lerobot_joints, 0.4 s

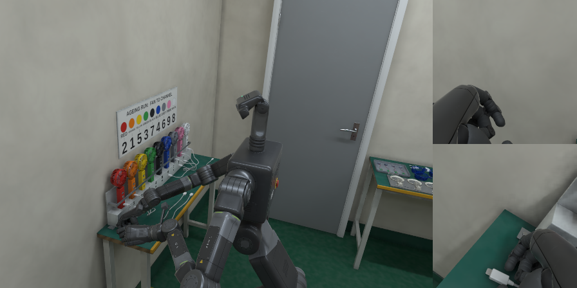R joints 50 3 -71 56 28 -44 57, 562 80 -4, -4 27 -96, 99 14 0, 9, tips 17 30 106, 17 65 108, 6 43 74, -10 40 66, -21 39 60. L joints -1 55 -33 130 -25 -62 123, 435 261 162, 68 -32 -66, -65 -68 -34, 9, tips 17 -30 107, 18 -65 108, 7 -44 74, -10 -40 66, -21 -39 59. Torso joints 352. Base. Camera -201 1160 1023, 28 -88 -38, -94 -33 7
{"right_j1.pos": 50.3, "right_j2.pos": 2.8, "right_j3.pos": -70.9, "right_j4.pos": 56.0, "right_j5.pos": 28.0, "right_j6.pos": -43.7, "right_j7.pos": 57.3, "right_grip.pos": 10, "right_thumb_x.pos": 17.4, "right_thumb_y.pos": 29.7, "right_thumb_z.pos": 106.3, "right_index_x.pos": 17.5, "right_index_y.pos": 64.8, "right_index_z.pos": 108.0, "right_middle_x.pos": 6.5, "right_middle_y.pos": 43.3, "right_middle_z.pos": 74.1, "right_ring_x.pos": -9.9, "right_ring_y.pos": 40.4, "right_ring_z.pos": 66.3, "right_little_x.pos": -21.3, "right_little_y.pos": 39.0, "right_little_z.pos": 60.1, "left_j1.pos": -0.6, "left_j2.pos": 54.7, "left_j3.pos": -33.0, "left_j4.pos": 130.1, "left_j5.pos": -25.2, "left_j6.pos": -61.7, "left_j7.pos": 122.5, "left_grip.pos": 10, "left_thumb_x.pos": 17.1, "left_thumb_y.pos": -29.8, "left_thumb_z.pos": 106.5, "left_index_x.pos": 17.9, "left_index_y.pos": -64.7, "left_index_z.pos": 107.5, "left_middle_x.pos": 6.6, "left_middle_y.pos": -43.7, "left_middle_z.pos": 73.7, "left_ring_x.pos": -10.0, "left_ring_y.pos": -39.9, "left_ring_z.pos": 66.1, "left_little_x.pos": -21.3, "left_little_y.pos": -38.8, "left_little_z.pos": 59.4, "t1.pos": 352.5, "forward.pos": 0.0, "left.pos": 0.0, "turn_left.pos": 0.0}

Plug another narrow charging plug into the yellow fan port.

{"right_j1.pos": 50.2, "right_j2.pos": 2.8, "right_j3.pos": -71.0, "right_j4.pos": 55.9, "right_j5.pos": 27.8, "right_j6.pos": -43.6, "right_j7.pos": 57.4, "right_grip.pos": 2, "right_thumb_x.pos": 17.4, "right_thumb_y.pos": 33.7, "right_thumb_z.pos": 106.3, "right_index_x.pos": 18.4, "right_index_y.pos": 57.5, "right_index_z.pos": 108.0, "right_middle_x.pos": 5.7, "right_middle_y.pos": 44.0, "right_middle_z.pos": 74.3, "right_ring_x.pos": -10.1, "right_ring_y.pos": 40.4, "right_ring_z.pos": 66.7, "right_little_x.pos": -21.1, "right_little_y.pos": 39.0, "right_little_z.pos": 60.2, "left_j1.pos": -0.6, "left_j2.pos": 54.8, "left_j3.pos": -33.0, "left_j4.pos": 130.1, "left_j5.pos": -25.2, "left_j6.pos": -61.7, "left_j7.pos": 122.5, "left_grip.pos": 9, "left_thumb_x.pos": 17.2, "left_thumb_y.pos": -29.8, "left_thumb_z.pos": 106.5, "left_index_x.pos": 17.8, "left_index_y.pos": -64.5, "left_index_z.pos": 107.4, "left_middle_x.pos": 6.6, "left_middle_y.pos": -43.7, "left_middle_z.pos": 73.8, "left_ring_x.pos": -10.1, "left_ring_y.pos": -40.0, "left_ring_z.pos": 66.3, "left_little_x.pos": -21.0, "left_little_y.pos": -38.9, "left_little_z.pos": 59.4, "t1.pos": 352.5, "forward.pos": -0.1, "left.pos": 0.0, "turn_left.pos": 0.0}
